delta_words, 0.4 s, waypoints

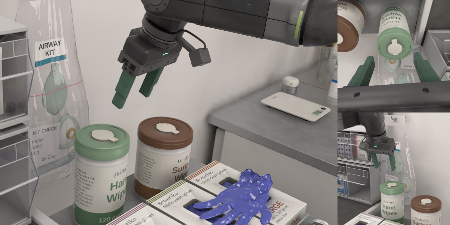R -31 325 793, -28 94 20, -57 0 -82, 67. Camera 1584, 4 41 91, 99 -10 0

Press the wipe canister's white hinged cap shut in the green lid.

R right 17 up 19 near 13 open 43
